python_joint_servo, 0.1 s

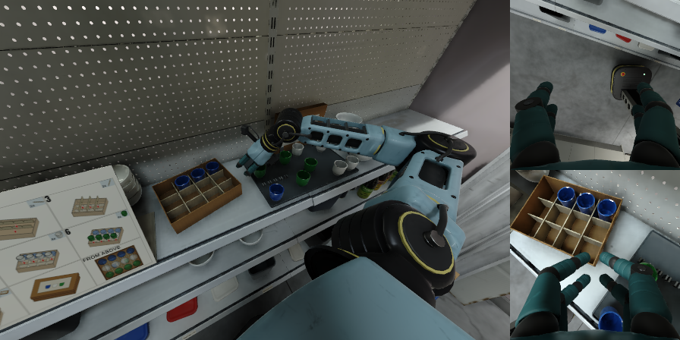R joints 111 96 -109 127 -93 58 -79, 459 -321 149, 51 26 -82, 37 -93 -7, 12, tips 18 -14 131, 19 14 131, -19 14 131, -19 -14 131. L joints 128 103 -120 120 -93 101 -72, 342 440 124, 0 0 -100, 0 -100 0, 112, tips 19 66 131, 19 -66 131, -19 -66 131, -19 66 131. Torso joints 787. Base. Head -42 43. Camera 113 -55 543, 54 -49 -69, -67 -74 0
right.servo_j([1.937, 1.682, -1.903, 2.220, -1.631, 1.009, -1.376])
right.gripper.move(0.012)
right.move_thumb(0.018, -0.014, 0.131)
right.move_index(0.019, 0.014, 0.131)
right.move_middle(-0.019, 0.014, 0.131)
right.move_ring(-0.019, -0.014, 0.131)
left.servo_j([2.235, 1.804, -2.087, 2.093, -1.627, 1.758, -1.248])
left.gripper.move(0.112)
left.move_thumb(0.019, 0.066, 0.131)
left.move_index(0.019, -0.066, 0.131)
left.move_middle(-0.019, -0.066, 0.131)
left.move_ring(-0.019, 0.066, 0.131)
torso.move(0.787)
base.move(0.000, 0.000, 0.000)
head.move(-0.733, 0.756)

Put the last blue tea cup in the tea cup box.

right.servo_j([1.931, 1.955, -1.858, 2.254, -1.533, 1.085, -1.531])
right.gripper.move(0.011)
left.servo_j([2.234, 1.803, -2.088, 2.093, -1.629, 1.756, -1.247])
